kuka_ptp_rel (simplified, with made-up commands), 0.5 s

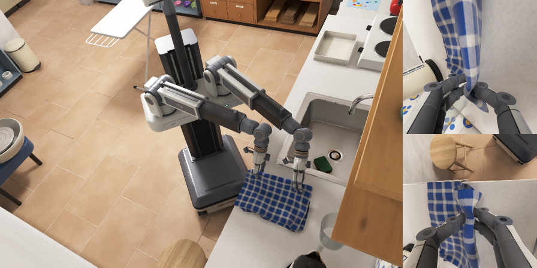R joints -38 92 196 -20 -88 -97, 602 150 985, 25 -23 -94, -66 67 -34, 0, tips 0 -14 144, 12 3 145, -12 4 146. L joints 20 87 159 36 -60 -79, 740 293 984, 60 -33 -73, -45 61 -65, 0, tips 0 6 145, 12 -7 145, -12 -6 147. Torso joints 689. Camera 1329 -107 2336, -62 4 -78, 28 94 -17

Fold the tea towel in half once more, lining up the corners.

R: PTP_REL {A1 -1.06, A2 -0.98, A3 2.1, A4 -0.20, A5 0.47, A6 1.34}
R: GRIP(0.0)
L: PTP_REL {A1 1.05, A2 -1.01, A3 -0.3, A4 0.75, A5 0.19, A6 -1.66}
L: GRIP(0.4)
